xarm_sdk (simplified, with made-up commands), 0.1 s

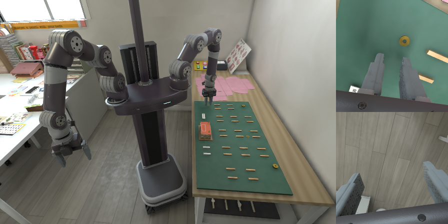R 340 -410 1034, 0 0 -100, 0 100 0, 94. L -46 463 855, 1 0 -100, 20 98 0, 27. Base. Camera 931 -165 1621, -77 23 -59, 33 94 -5
right.set_servo_cartesian([339.8, -410.2, 1034.2, 179.9, -0.1, -180.0])
right.set_gripper_position(850)
left.set_servo_cartesian([-46.1, 462.8, 855.2, 180.0, 0.5, 168.4])
left.set_gripper_position(243)
base.move(0.0, 0.0, 0.0)

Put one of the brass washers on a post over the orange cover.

right.set_servo_cartesian([339.8, -410.1, 1034.2, 179.9, -0.1, -180.0])
left.set_servo_cartesian([-70.5, 479.4, 848.5, 179.8, 0.2, 169.5])
